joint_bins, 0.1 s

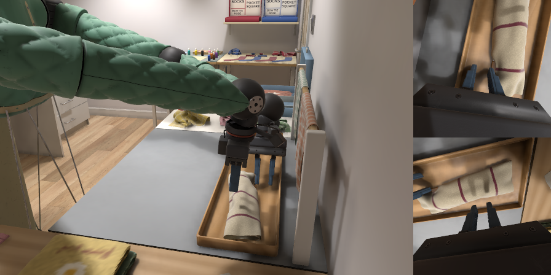R joints 90 49 -107 85 -86 77 39, 857 -375 96, -8 1 -100, -5 -100 -1, 21. L joints 70 2 -81 51 -89 65 -53, 936 -231 26, -4 -47 -88, -100 10 -1, 26. Torso joints 716. Base. Camera 875 -1063 494, -11 92 -38, 99 12 -1

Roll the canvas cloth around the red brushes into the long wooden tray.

128 128 128 128 128 128 128 50 128 129 128 128 128 128 127 60 128 128 128 128
